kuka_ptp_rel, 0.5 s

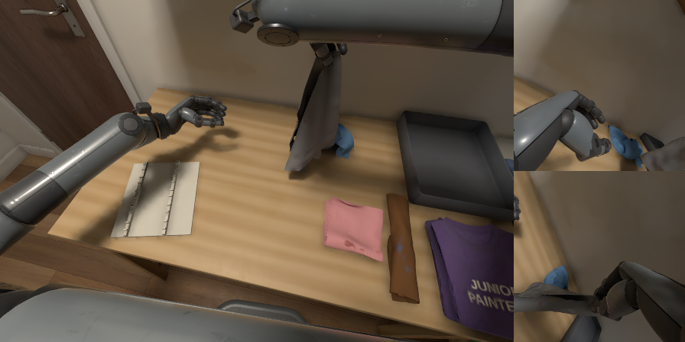R joints 100 48 -74 114 66 -108 64, 547 -57 351, 2 -53 -85, 100 9 -3, 0, tips 16 39 124, 24 51 125, 6 50 126, -13 48 121. L joints 6 59 -17 112 106 -22 32, 580 174 153, 10 -96 -25, -99 -10 0, 28, tips 17 -24 124, 26 -69 125, 6 -69 125, -15 -69 121. Torso joints 596. Base. Head 8 55. Camera 121 10 580, 57 8 -82, 14 -99 0

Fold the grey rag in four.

R: PTP_REL {A1 6.36, A2 -3.97, A3 -7.88, A4 -7.34, A5 1.03, A6 0.94, A7 -3.69}
L: PTP_REL {A1 1.43, A2 6.43, A3 -10.06, A4 6.01, A5 -21.02, A6 13.52, A7 23.53}
L: GRIP(28.0)
